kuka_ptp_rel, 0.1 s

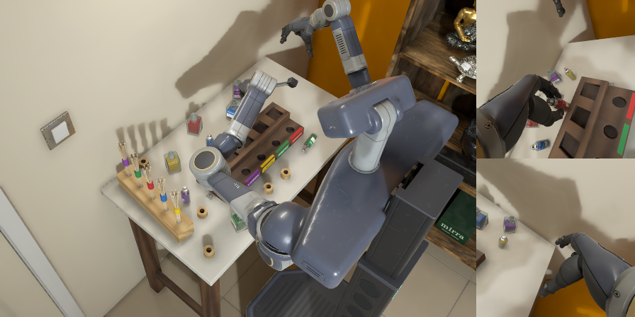R joints 57 65 -26 71 45 -95 -18, 541 -502 205, 0 0 -100, 100 0 0, 96, tips 15 -12 123, 23 106 124, 6 106 125, -10 40 66, -21 39 60. L joints -17 82 -74 60 52 -70 38, 508 -234 150, 0 0 -100, -78 63 0, 20, tips 15 -29 124, 23 -64 125, 6 -64 125, -11 -43 56, -22 -42 51. Torso joints 532. Base. Camera -169 692 1382, 38 -47 -80, -77 -64 1

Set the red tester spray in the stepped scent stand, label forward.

L: PTP_REL {A1 -2.76, A2 -0.22, A3 1.52, A4 -2.94, A5 3.69, A6 2.23, A7 -9.43}
L: GRIP(5.8)
